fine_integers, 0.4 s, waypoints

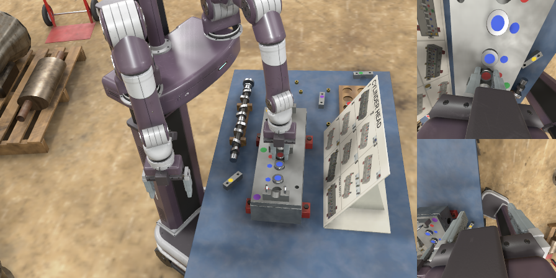R 283 -335 231, 1 0 -100, -79 -61 0, 94. L 397 25 133, 0 0 -100, -87 -50 0, 28. Base. Camera 975 -797 1196, -53 49 -69, 75 65 -12
28321,-33457,23060,-28152,13906,-104,9400,39735,2513,13338,-27204,15698,44,2773,0,0,0

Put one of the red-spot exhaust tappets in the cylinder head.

28324,-33439,23056,-28161,13911,-107,9400,39764,2556,13160,-27184,15682,-87,4272,5,-1,-3
